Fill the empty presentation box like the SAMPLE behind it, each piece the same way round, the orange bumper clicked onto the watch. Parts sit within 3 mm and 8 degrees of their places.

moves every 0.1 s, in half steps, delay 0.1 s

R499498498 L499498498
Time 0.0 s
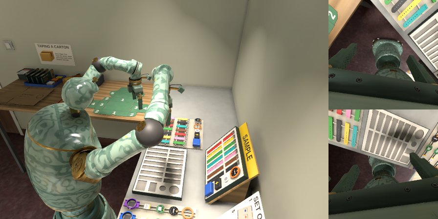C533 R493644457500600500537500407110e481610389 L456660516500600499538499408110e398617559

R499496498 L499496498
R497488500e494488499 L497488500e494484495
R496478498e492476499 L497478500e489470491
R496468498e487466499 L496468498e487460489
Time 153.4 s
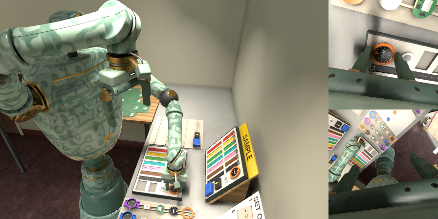C533 R472576366503600498435500424110e400538362 L504713409500600499401500517051e500629476

hold
L501500502500500500510
L501500502500500500507
hold
hold
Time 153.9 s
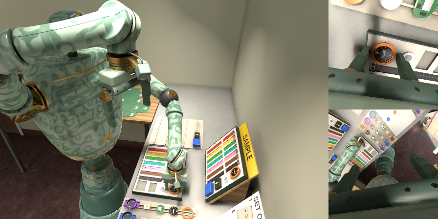C533 R472576366503600498435500424110e400538362 L505713409500600499401500517058e500629476

L500490500
L499476498
L500474500
L498484501
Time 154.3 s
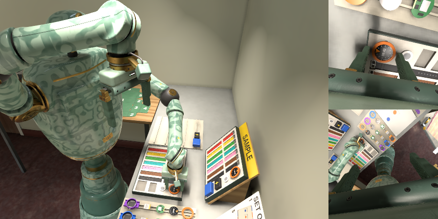C533 R472576366503600498435500424110e400538362 L505710409500600499401500517058e501627477

hold
hold
L500498500500500500482
hold
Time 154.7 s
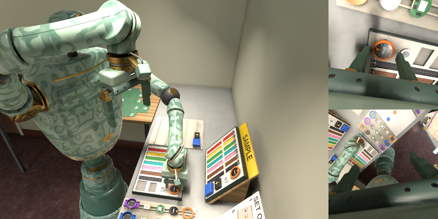C533 R472576366503600498435500424110e400538362 L505709409500600499401500517058e502626477

hold
hold
L498500501
L498508501
L498514501
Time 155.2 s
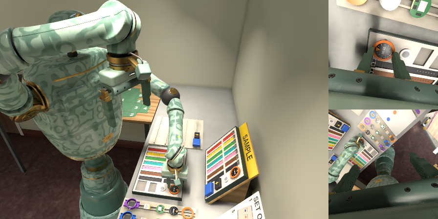C533 R472576366503600498435500424110e400538362 L505709409500600499401500517040e502626477

L499518498
L500518500
L498518501
L498524501
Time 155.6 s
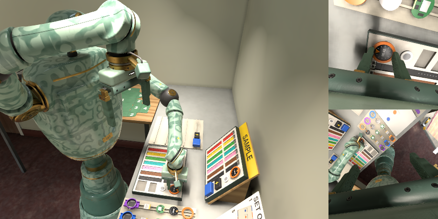C533 R471576366503600498435500424110e400538362 L505711409500600499401500517040e500628476

L498526501
hold
hold
hold
L498514501
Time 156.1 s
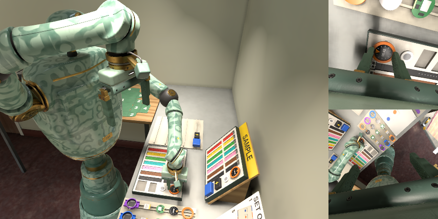C533 R471576367503600498436500424110e400538362 L505711409500600499401500517040e500628476

L498504501
L498498501
L497494500
L499492498
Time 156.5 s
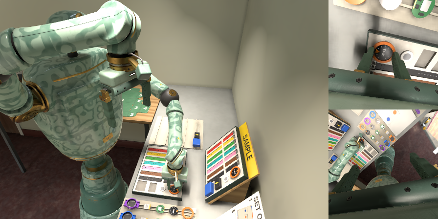C533 R472576366503600498435500424110e400538362 L505711409500600500401500517040e501628477

L500494500500500500518
hold
hold
hold
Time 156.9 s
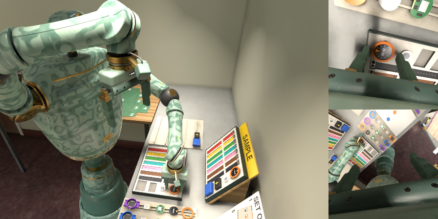C533 R472576366503600498435500424110e400538362 L504710409500600499401500517058e501627476

hold
L498508501
L498516501
L500514500
L500506500
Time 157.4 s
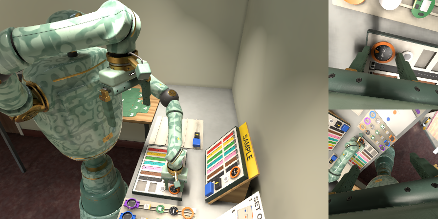C533 R472576366503600498435500424110e400538362 L504712409499600500401500517058e500628476

hold
L498500501
L500500500500500500486
hold
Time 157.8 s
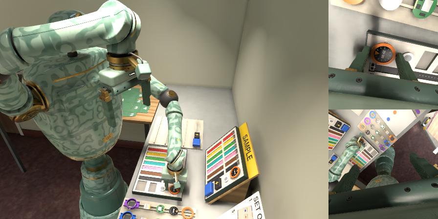C533 R472576366503600498435500424110e400538362 L504713409500600499401500517058e500629476

hold
hold
L498498501500500500490
L498494501500500500490
L500490500
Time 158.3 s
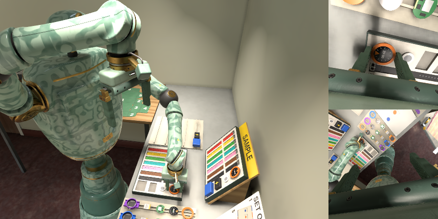C533 R472576366503600498435500424110e400538362 L504713409500600500401500517051e500629476

L500490500
hold
hold
hold
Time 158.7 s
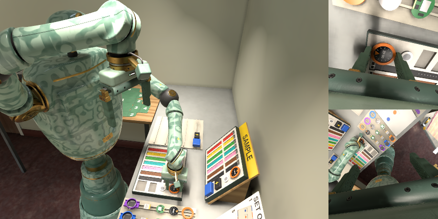C533 R472576366503600498435500424110e400538362 L504712409499600500401500517051e500628476

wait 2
L500504500e500496497
L500510500500500500510
L500506500500500500506
hold
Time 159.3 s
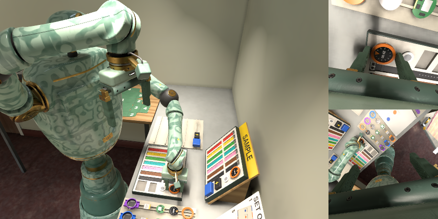C533 R472576366503600498435500424110e400538362 L505713409499600500401500517059e500628476

L498500501
hold
hold
hold
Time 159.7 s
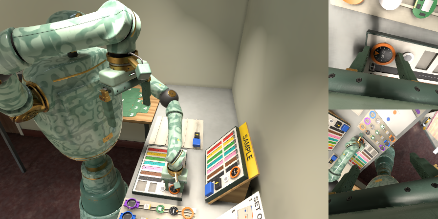C533 R472576366503600498435500424110e400538362 L504713409499600500401500517057e500628476

hold
L500486500
L501470502
L506454515
L513448535
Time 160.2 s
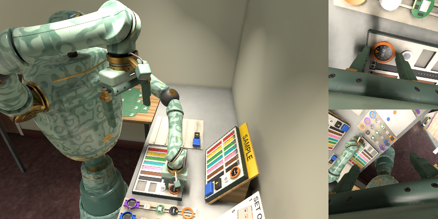C533 R472576366503600498435500424110e400538362 L505710409500600500401500517057e501627477

L526452563
L536460588500500500485
L541472601
L543480604
